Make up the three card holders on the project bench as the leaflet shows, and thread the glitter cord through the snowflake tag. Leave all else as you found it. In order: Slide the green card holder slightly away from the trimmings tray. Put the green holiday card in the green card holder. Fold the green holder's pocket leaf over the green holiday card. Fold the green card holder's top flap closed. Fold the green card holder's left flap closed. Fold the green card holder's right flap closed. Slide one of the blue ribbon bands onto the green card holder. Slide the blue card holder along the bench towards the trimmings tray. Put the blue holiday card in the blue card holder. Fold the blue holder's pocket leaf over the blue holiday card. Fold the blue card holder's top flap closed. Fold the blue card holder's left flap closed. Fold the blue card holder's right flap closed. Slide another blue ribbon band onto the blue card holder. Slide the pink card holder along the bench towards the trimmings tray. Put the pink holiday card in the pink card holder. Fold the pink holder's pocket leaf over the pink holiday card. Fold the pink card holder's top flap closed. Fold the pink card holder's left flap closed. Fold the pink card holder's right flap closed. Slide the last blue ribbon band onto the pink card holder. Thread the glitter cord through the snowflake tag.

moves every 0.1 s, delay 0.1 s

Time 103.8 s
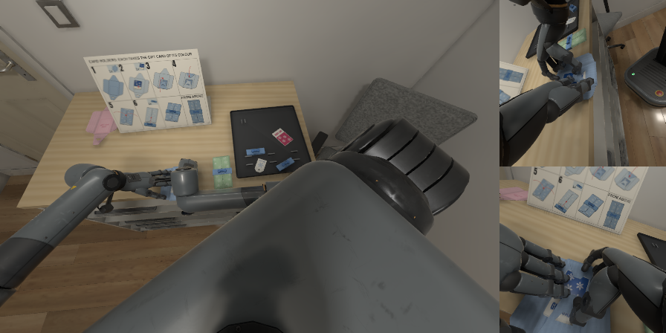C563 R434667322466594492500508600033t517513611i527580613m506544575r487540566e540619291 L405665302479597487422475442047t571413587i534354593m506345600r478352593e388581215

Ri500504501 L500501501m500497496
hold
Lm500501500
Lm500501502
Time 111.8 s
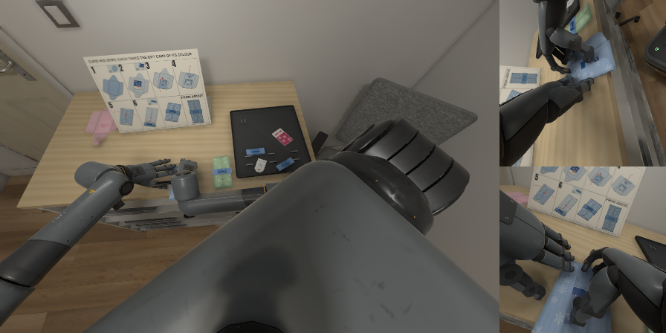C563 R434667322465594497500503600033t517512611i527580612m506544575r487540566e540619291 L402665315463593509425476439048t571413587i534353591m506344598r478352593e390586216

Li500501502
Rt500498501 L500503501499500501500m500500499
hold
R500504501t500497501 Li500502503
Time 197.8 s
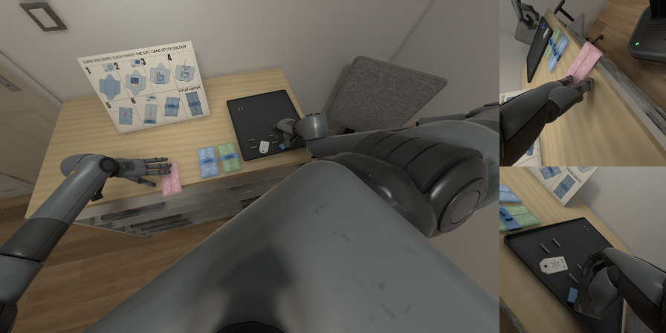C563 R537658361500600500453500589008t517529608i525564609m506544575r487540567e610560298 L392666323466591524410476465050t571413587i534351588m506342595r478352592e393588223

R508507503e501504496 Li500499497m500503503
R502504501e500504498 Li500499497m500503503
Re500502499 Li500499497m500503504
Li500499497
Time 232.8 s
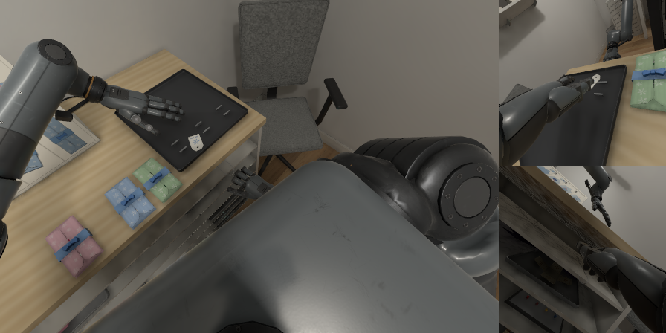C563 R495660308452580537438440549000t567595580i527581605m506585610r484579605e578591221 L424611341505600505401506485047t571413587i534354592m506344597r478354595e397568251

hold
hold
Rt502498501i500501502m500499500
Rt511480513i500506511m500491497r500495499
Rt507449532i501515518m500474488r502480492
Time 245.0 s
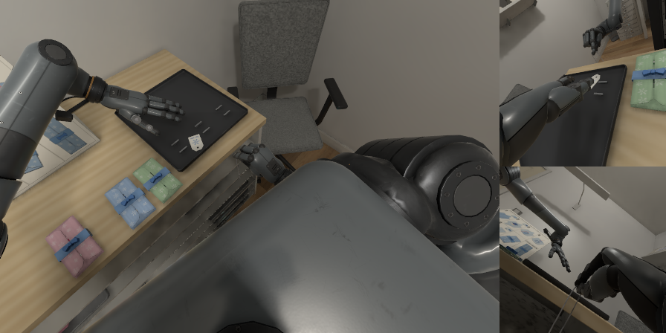C563 R493616318428541556468409525000t515541623i524548624m506545563r486543556e593585229 L424611341505600505401506485047t571413587i534354592m506344597r478354595e397568251

hold
hold
hold
hold
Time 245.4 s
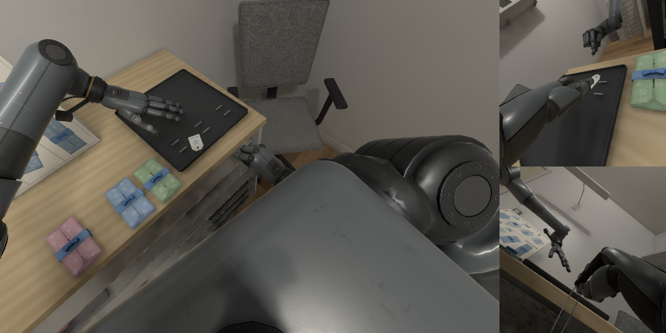C563 R493615318428541556468409525000t515541623i524548624m506545563r486543556e593585229 L424611341505600505401506485047t571413587i534354592m506344597r478354595e397568251

hold
hold
hold
hold
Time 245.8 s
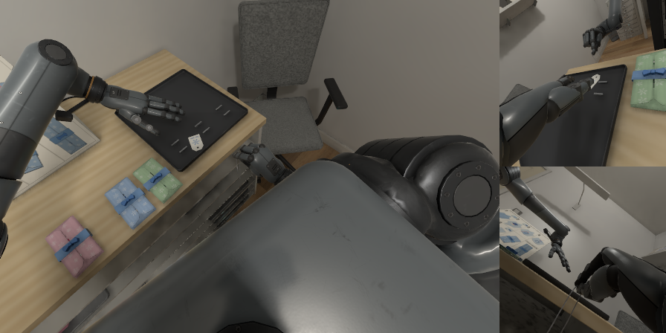C563 R493615318428541556468409525000t515541623i524548624m506545563r486543556e593585229 L424611341505600505401506485047t571413587i534354592m506344597r478354595e397568251

hold
hold
hold
hold
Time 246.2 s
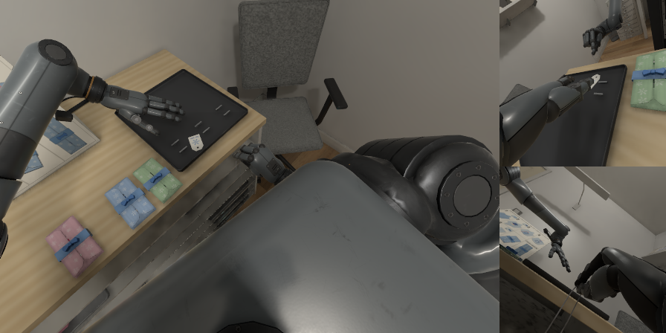C563 R493615318428541556468409525000t515541623i524548624m506545563r486543556e593585229 L424611341505600505401506485047t571413587i534354592m506344597r478354595e397568251

hold
hold
hold
hold
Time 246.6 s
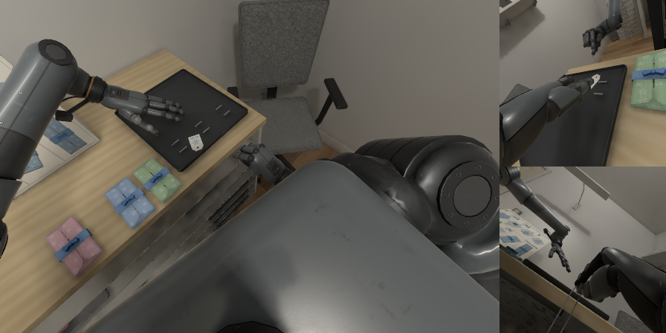C563 R493615318428541556468409525000t515541623i524548624m506545563r486543556e593585229 L424611341505600505401506485047t571413587i534354592m506344597r478354595e397568251

hold
hold
hold
hold
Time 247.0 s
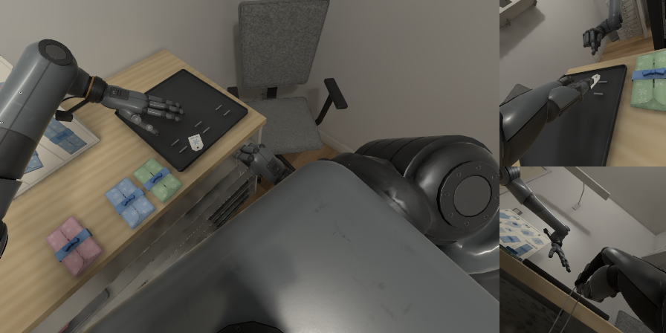C563 R493615318428541556468409525000t515541623i524548624m506545563r486543556e593585229 L424611341505600505401506485047t571413587i534354592m506344597r478354595e397568251

hold
hold
hold
hold
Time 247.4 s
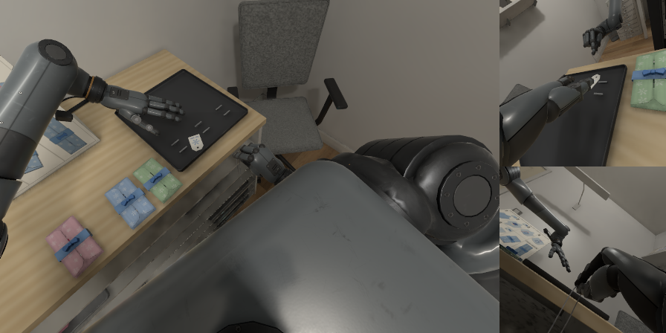C563 R493615318428541556468409525000t515541623i524548624m506545563r486543556e593585229 L424611341505600505401506485047t571413587i534354592m506344597r478354595e397568251

hold
hold
hold
hold
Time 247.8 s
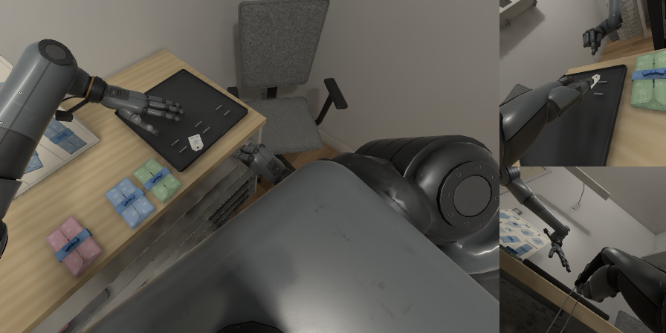C563 R493616318428541556468409525000t515541623i524548624m506545563r486543556e593585229 L424611341505600505401506485047t571413587i534354592m506344597r478354595e397568251

hold
hold
hold
hold
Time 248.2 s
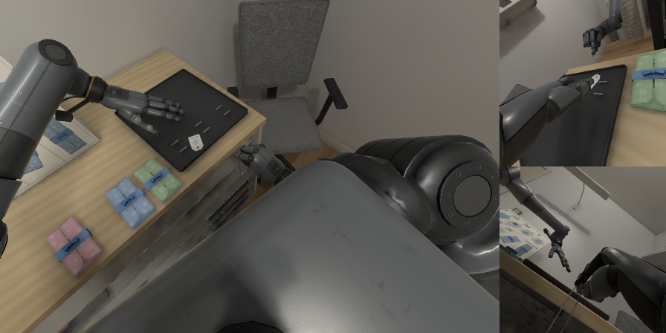C563 R493615318428541556468409525000t515541623i524548624m506545563r486543556e593585229 L424611341505600505401506485047t571413587i534354592m506344597r478354595e397568251

hold
hold
hold
hold
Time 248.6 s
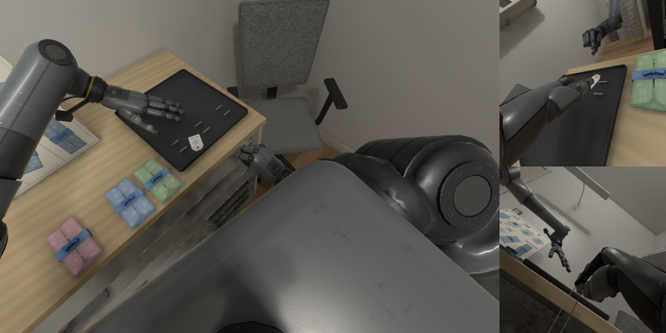C563 R493615318428541556468409525000t515541623i524548624m506545563r486543556e593585229 L424611341505600505401506485047t571413587i534354592m506344597r478354595e397568251

hold
hold
hold
hold
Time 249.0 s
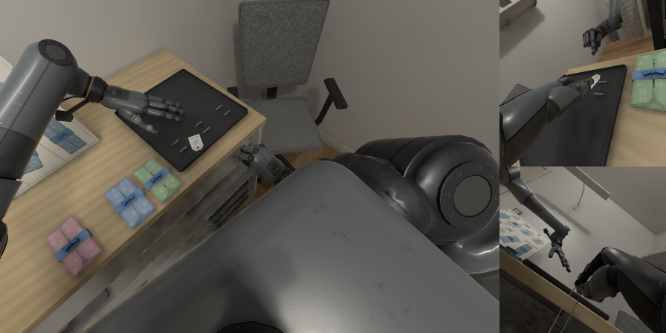C563 R493615318428541556468409525000t515541623i524548624m506545563r486543556e593585229 L424611341505600505401506485047t571413587i534354592m506344597r478354595e397568251

hold
hold
hold
hold
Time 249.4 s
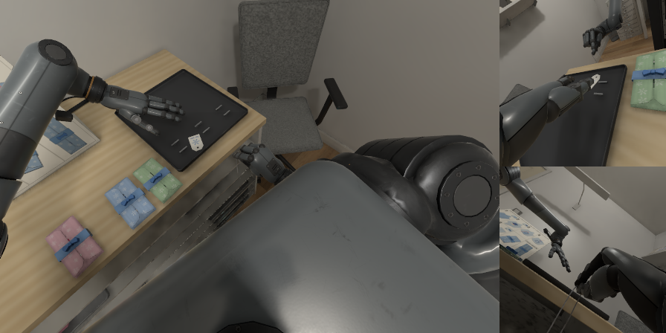C563 R493615318428541556468409525000t515541623i524548624m506545563r486543556e593585229 L424611341505600505401506485047t571413587i534354592m506344597r478354595e397568251

hold
hold
hold
hold
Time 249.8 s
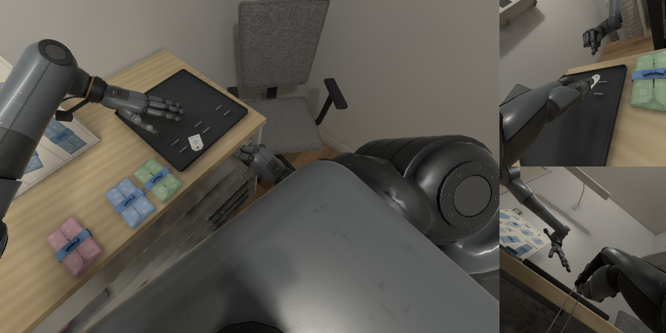C563 R493615318428541556468409525000t515541623i524548624m506545563r486543556e593585229 L424611341505600505401506485047t571413587i534354592m506344597r478354595e397568251

hold
hold
hold
hold
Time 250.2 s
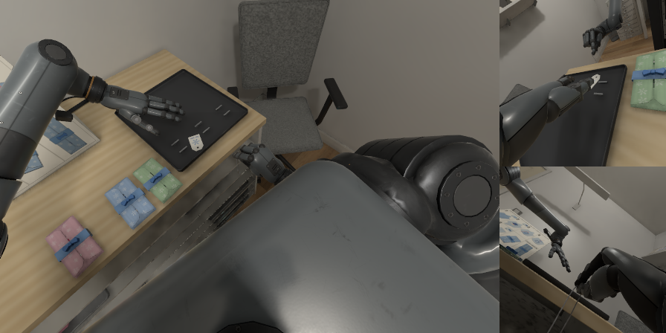C563 R493615318428541556468409525000t515541623i524548624m506545563r486543556e593585229 L424611341505600505401506485047t571413587i534354592m506344597r478354595e397568251

hold
hold
hold
Lm500500501r500498498
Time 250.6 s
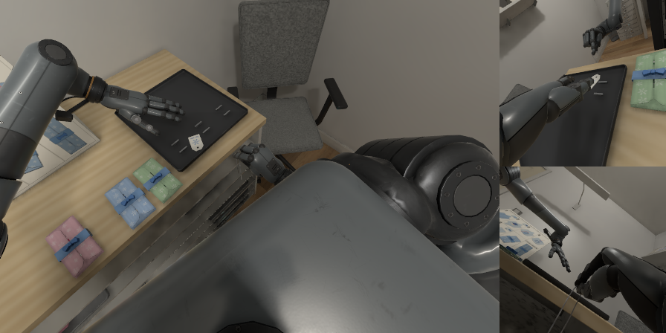C563 R493615318428541556468409525000t515541623i524548624m506545563r486543556e593585229 L424611341505600505401506485047t571413587i534354592m506344597r478354595e397568251

Lt503506504i499503505m500504505
Lt505531519i499512514m500530524r502515514
Lt487564535i496528525m500581523r506563527
Lt451588532i496530523m500604486r509598501
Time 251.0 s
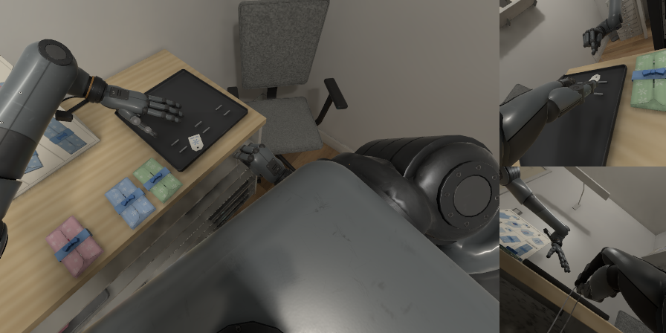C563 R493615318428541556468409525000t515541623i524548624m506545563r486543556e593585229 L424611341505600505401506485051t575428597i533361601m506360612r479360602e397568251

Lt448571519i497529518m500581456r507589459
Lt457544503m500536454r503549448
Lt481519496i499509504
Lt491508497m500501493
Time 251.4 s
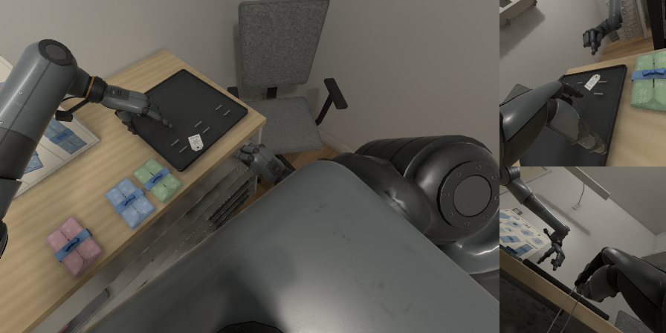C563 R493615318428541556468409525000t515541623i524548624m506545563r486543556e593585229 L424611341505600505401506485067t523508624i529392623m506455578r487460572e397568251

Lr500500497
hold
hold
R500498500 L500498500
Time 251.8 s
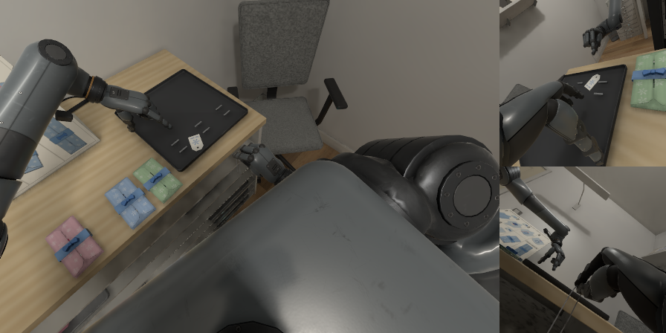C563 R493616318428541556468409525000t515541623i524548624m506545563r486543556e593585229 L424611341505600505401506485071t518513621i529395624m506456575r487460567e397568251

R500491500e501491501 L500491500e500492500
R500483500e501482501 L500483500e500483500
R500478500e500478500 L500477500e500478500
R500475500e500477499 L500474499e499477500
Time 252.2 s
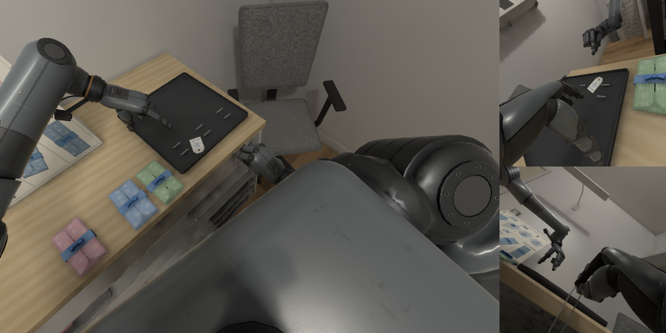C563 R493615318428541556468409525000t515541623i524548624m506545563r486543556e593586229 L424611341505600505401506485071t517513621i529395624m506456575r487460567e397569251

R500475500e501477499 L500475500e499477500
R500478500e501478500 L500479500e500479500
R500483500e500480501 L500483500e501481500
R500490500e499486501 L500490500e501486500
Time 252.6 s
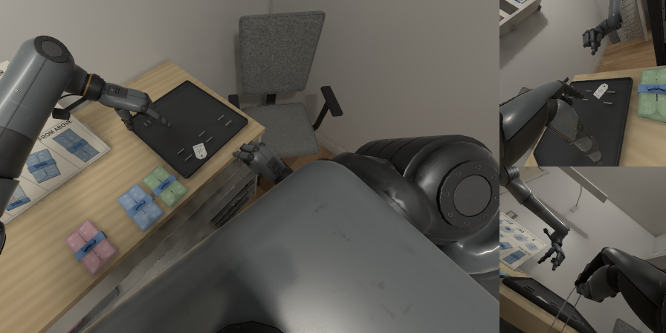C563 R493614318428541556468409525000t515541623i524548624m506545563r486543556e593585229 L424610341505600505401506485071t517513621i529395624m506456575r487460567e397569251

L500497500
hold
hold
hold
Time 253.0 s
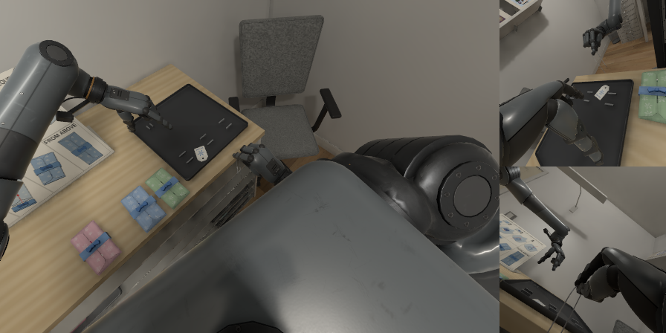C563 R493616318428541556468409525000t515541623i524548624m506545563r486543556e593585230 L424612341505600505401506485071t517513621i529395624m506456575r487460567e397568251

hold
hold
hold
hold
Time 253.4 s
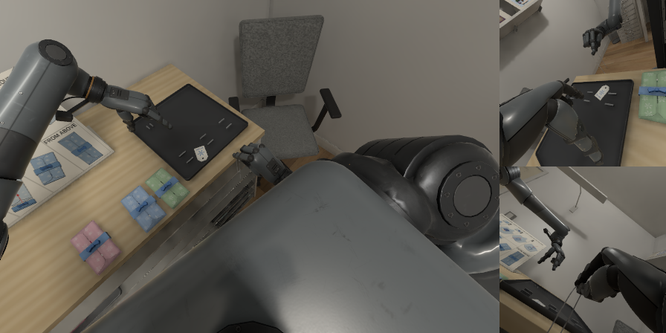C563 R493616318428541556468409525000t515541623i524548624m506545563r486543556e593585230 L424612341505600505401506485071t517513621i529395624m506456575r487460567e397568251

hold
hold
hold
hold
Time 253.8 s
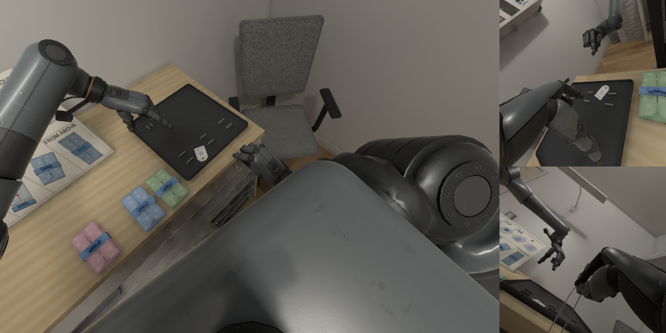C563 R493616318428541556468409525000t515541623i524548624m506545563r486543556e593585230 L424612341505600505401506485071t517513621i529395624m506456575r487460567e397568251

hold
hold
R500496500500498501500 L503501499t499495502i499505501
R501493500501496501500 L507503499500499500500t499489502i499512501
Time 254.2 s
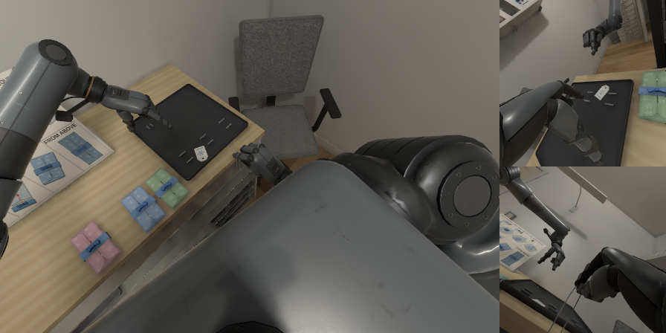C563 R493616318428541556468409525000t515541623i524548624m506545563r486543556e593585230 L424612341505600505401506485071t517513621i529395624m506456575r487460567e397568251

R502489500501493502500 L512505498500498501500t499485502i498516499
R502484501502490504500 L516507497501498501500t500489500i499513496
R503479502502488505500 L519508496501498501500t500491496i499512489
R503476503502485506500 L520508496501498501500t500490489i499512486
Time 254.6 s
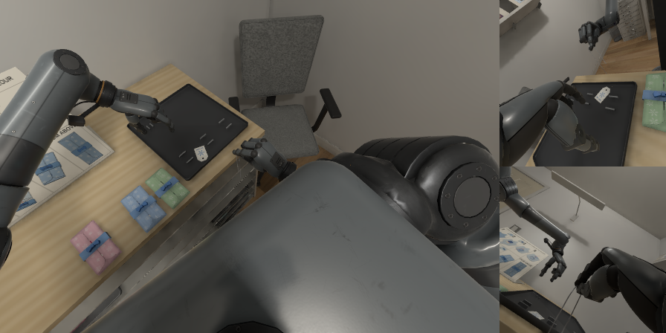C563 R493610318420536547469407519000t515541623i524548624m506545563r486543556e599583237 L429614340504600506402505482047t517498624i527413622m506456575r487460567e397570250

R502472505503481506500 L520508496501497501500t500489485i499511489
R501468509504478506500 L519509497501497501500t501490487i500503494
R500465513504476506500 L519509497501497501500i500503498
R499465516504475504500 L520510497502496501500t500497497
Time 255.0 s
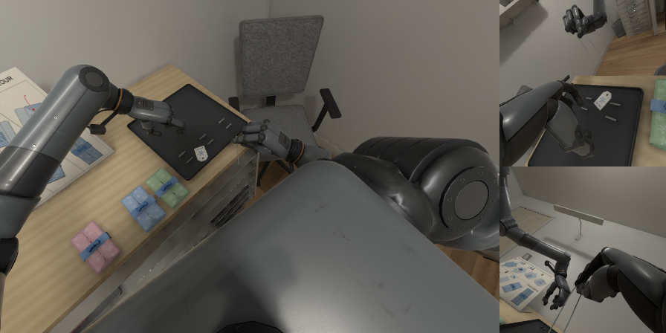C563 R494596320406527522474404506000t515541623i524548624m506545563r486543556e609578257 L438618339501600507402503478028t517485609i527424609m506456575r487460567e397574247

R496466520504474501500 L520510496502495501500i500503500
R492469523505475498500 L519510496502494501500t500496499i500506499m500500499r500500498
R488472527505477494500 L518510497503493501500t500498500i500501500m500501500r500499500
R485476531506479491500 L518511497503492501500t500499500i500499500m500500501r500500501
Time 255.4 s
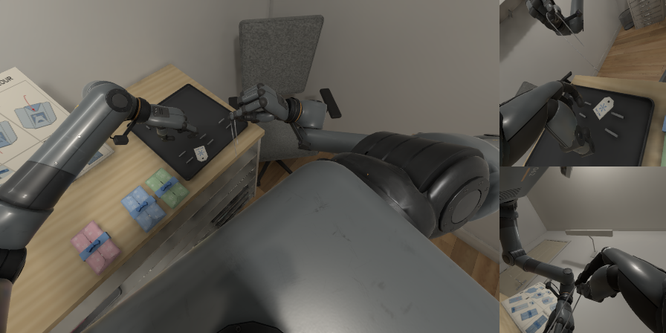C563 R491582328405527486474404489000t515541623i524548624m506545563r486543556e611571288 L447622337499599510405502470023t517481607i526428608m506456574r487460566e397578244

R483480531506483487500 L517510498504492501500m500500501r500500501e499507493
R481483530506486485500 L516509498504492500500
R479484527507489484500e472474543 L513509498503493500500
R479485526508492482500e473488534 L511510498503495500500
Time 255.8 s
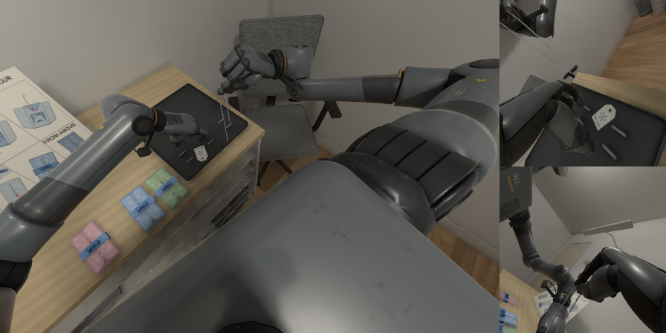C563 R484574341419548465460412472000t515541623i524548624m506545563r486543556e601556314 L454626336496599515409503459024t517481607i526426609m506456575r487460567e397581241

R478487525508494481500e472498530 L508512499
R477488522508496482500e472498527 L503512500501499500500
R478488519507497483500 L500511500
R480489514506498484500 L500507499
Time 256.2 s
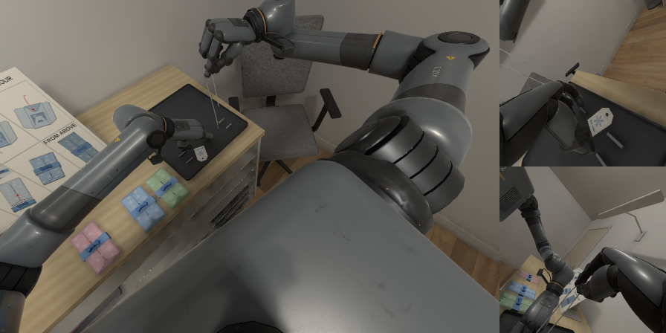C563 R475570351440572465441431458000t515541623i524548624m506545563r486543556e588553329 L457632336495598517411503455024t517481607i526426609m506456575r487460567e398584240

R483489509506499487500 L500503499
R487491506505499490500
R491493503504500493500
R494494502502500496500
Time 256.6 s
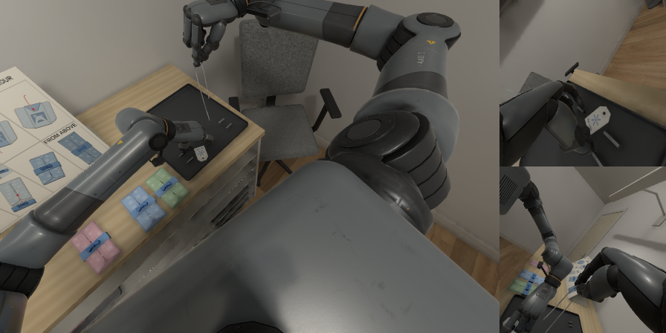C563 R469567356455584470431446452000t515541623i524548624m506545563r486543556e578550337 L457633336495598517411504456024t517481607i526426609m506456575r487460567e399585239

R497496501501500498500
hold
hold
R500500499
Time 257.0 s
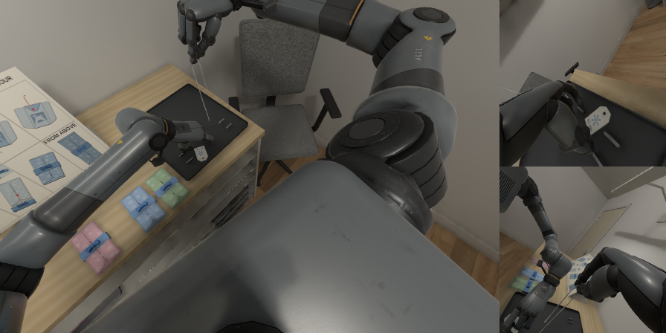C563 R468566356458586472429449452000t515541623i524548624m506545563r486543556e576549338 L457633336495598517410504456024t517481607i526426609m506456575r487460567e399585239

hold
hold
hold
L500500500
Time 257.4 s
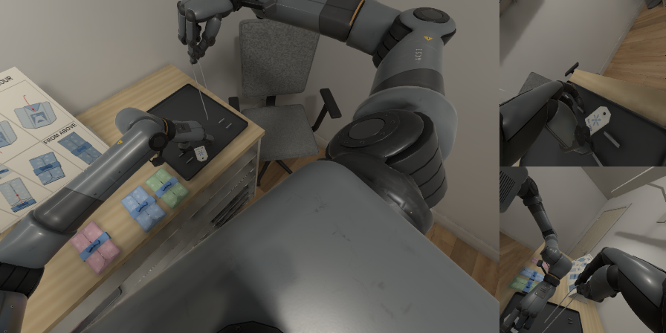C563 R468566356458586472429449452000t515541623i524548624m506545563r486543556e576549338 L457633336495598517410504456024t517481607i526426609m506456575r487460567e399585239

hold
hold
hold
hold
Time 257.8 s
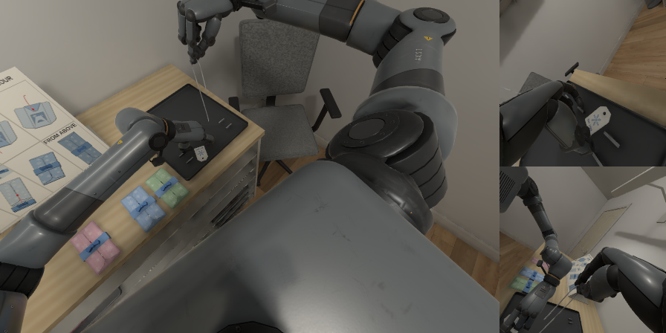C563 R468566356458586472429449452000t515541623i524548624m506545563r486543556e576549338 L457633336495598517410504456024t517481607i526426609m506456575r487460567e399585239

hold
hold
hold
hold
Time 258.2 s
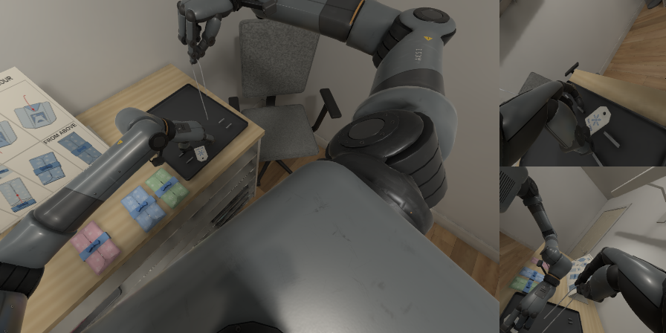C563 R468566356458586472429449452000t515541623i524548624m506545563r486543556e576549338 L457633336495598517410504456024t517481607i526426609m506456575r487460567e399585239

hold
hold
hold
hold
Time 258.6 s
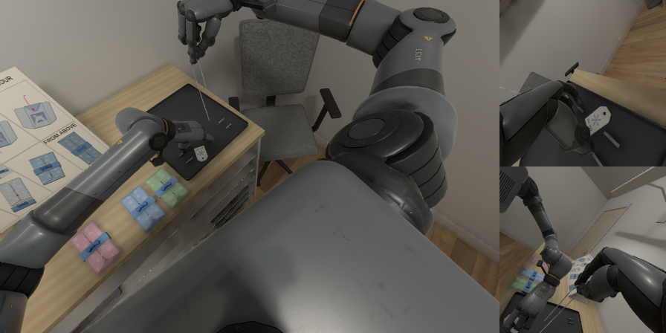C563 R468566356458586472429449452000t515541623i524548624m506545563r486543556e576549338 L457633336495598517410504456024t517481607i526426609m506456575r487460567e399585239

hold
hold
hold
hold
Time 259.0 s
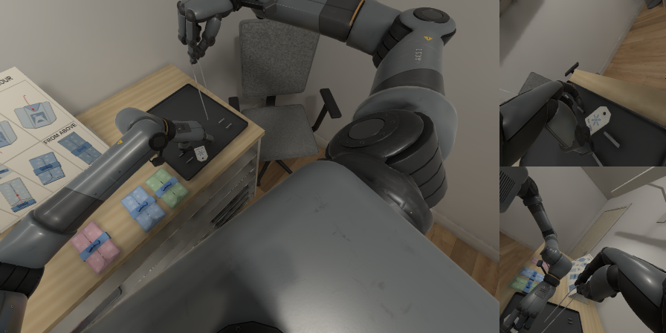C563 R468566356458586472429449452000t515541623i524548624m506545563r486543556e576549338 L457633336495598517410504456024t517481607i526426609m506456575r487460567e399585239

hold
hold
hold
hold
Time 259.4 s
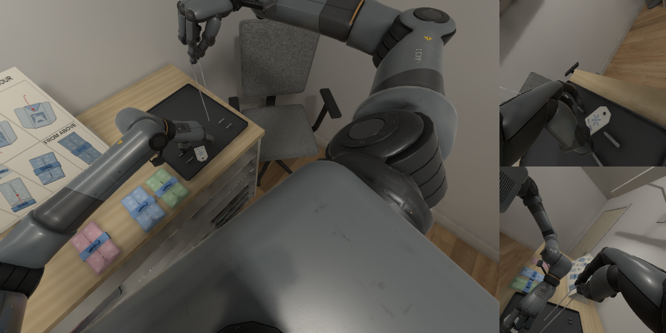C563 R468566356458586472429449452000t515541623i524548624m506545563r486543556e576549338 L457633336495598517410504456024t517481607i526426609m506456575r487460567e399585239

hold
hold
hold
hold
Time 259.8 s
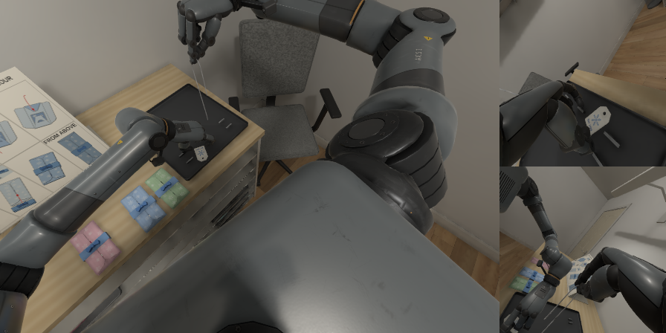C563 R468566356458586472429449452000t515541623i524548624m506545563r486543556e576549338 L457633336495598517410504456024t517481607i526426609m506456575r487460567e399585239

hold
hold
hold
hold
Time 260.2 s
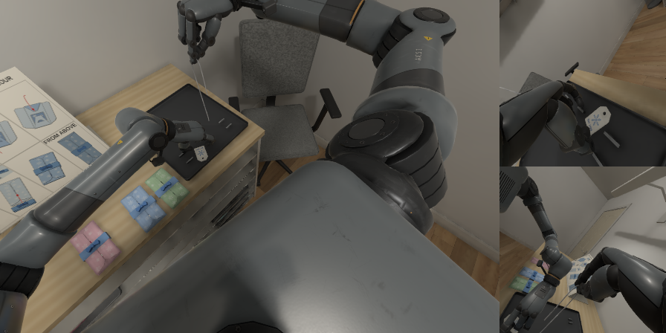C563 R468566356458586472429449452000t515541623i524548624m506545563r486543556e576549338 L457633336495598517410504456024t517481607i526426609m506456575r487460567e399585239

hold
hold
hold
hold
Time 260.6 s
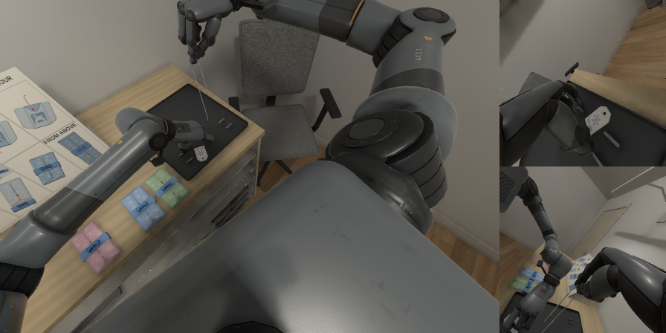C563 R468566356458586472429449452000t515541623i524548624m506545563r486543556e576549338 L457633336495598517410504456024t517481607i526426609m506456575r487460567e399585239

L499501500
L498503501500499500500
L497504501499498499500
L498505501
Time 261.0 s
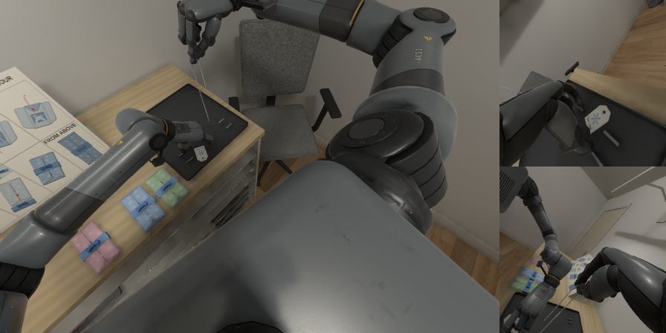C563 R468566356458586472429449451000t515541623i524548624m506545563r486543556e576549338 L456634337495598517411504455024t517481607i526426609m506456575r487460567e399585239

L498505501500499500500
L499505501
L499505500
L500505500
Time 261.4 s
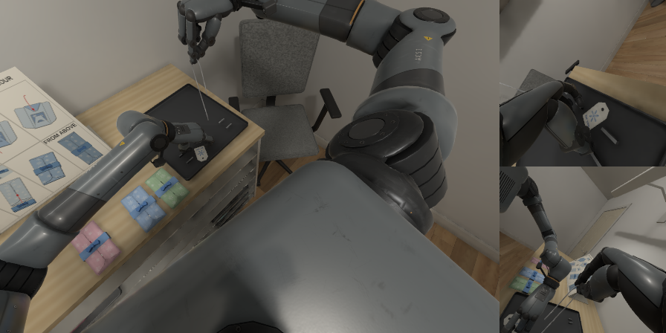C563 R468566356458586472429449452000t515541623i524548624m506545563r486543556e576549338 L455636337495599517412504453024t517481607i526426609m506456575r487460567e399586239

L500506500
L500506500
L500506500
L500505499
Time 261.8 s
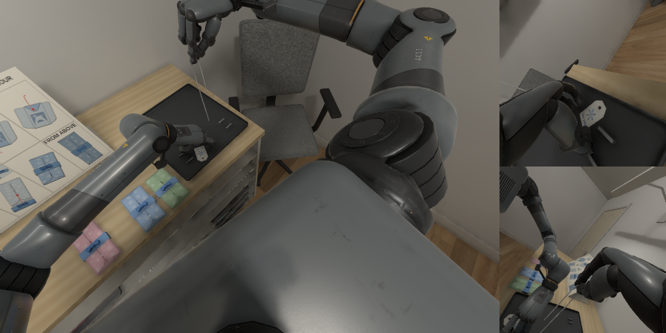C563 R468566356458586472429449452000t515541623i524548624m506545563r486543556e576549338 L455639337495599516412504453024t517481607i526426609m506456575r487460567e400587239

L500505499
L500505500
L500505500
L500500500
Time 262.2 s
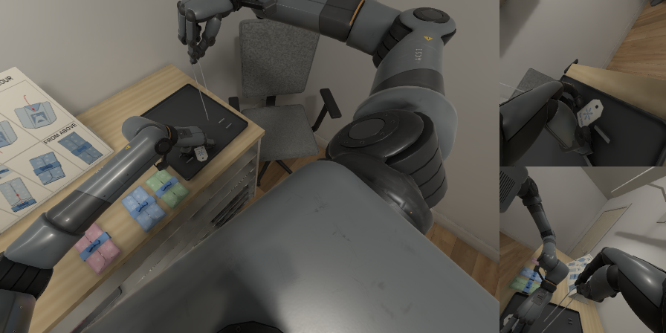C563 R468566356458586472429449451000t515541623i524548624m506545563r486543556e576549338 L456640337496598517412504453024t517481607i526426608m506456575r487460567e400588239

hold
hold
hold
Lt500500501i500499501
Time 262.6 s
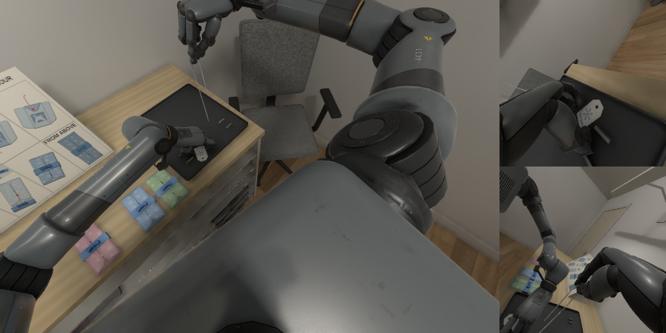C563 R468566356458586471429449452000t515541623i524548624m506545563r486543556e576549338 L456640337495599516412504453024t517481607i526426608m506456575r487460567e400588239

hold
Lt500496500i500504500
L499501500t500495500i500505500
hold
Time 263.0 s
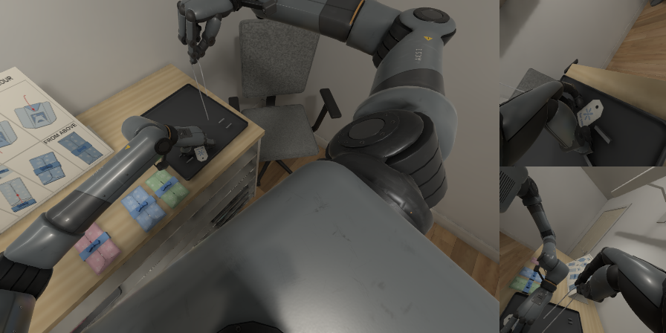C563 R468566356458586472429449451000t515541623i524548624m506545563r486543556e576549338 L456640337495599517412504453022t517480608i526427609m506456575r487460567e400588239

L500502500i500505500
Lt500502500i500501500
L500503500t500500499i500502499m500500498r500500499
Lt501497499i500504498m500500497r500500497
